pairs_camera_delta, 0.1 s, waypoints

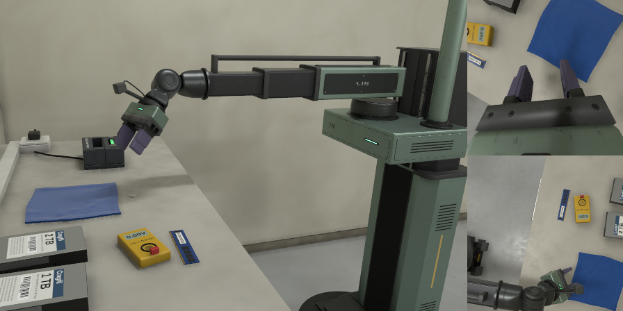R -251 -26 1023, -43 84 -32, -81 -20 55, 46. Camera 422, 4 -95 -29

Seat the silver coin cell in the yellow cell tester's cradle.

position x=-1 y=+19 z=+6 rotation rx=-0.5 ry=-0.1 rz=+0.5
